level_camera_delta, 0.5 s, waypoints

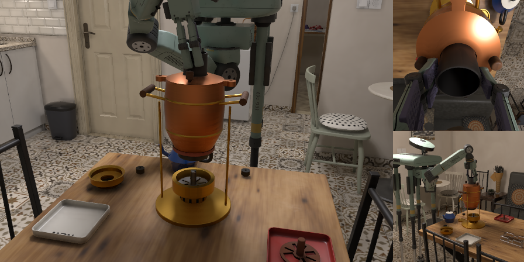R 0 130 837, 22 97 -4, 22 -1 98, 57. Base. Camera 522, 0 35 94, 100 -1 0

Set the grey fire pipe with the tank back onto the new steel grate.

R496517477500500500489 B500500500
